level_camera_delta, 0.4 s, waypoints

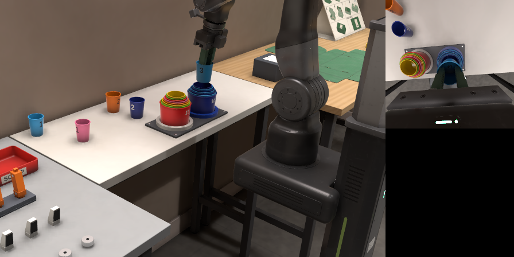R 71 508 1564, -12 99 10, 62 0 79, 25. Base. Camera 1478, 3 42 91, 100 -6 0

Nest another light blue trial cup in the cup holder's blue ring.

R500500502500501500504 B500500500
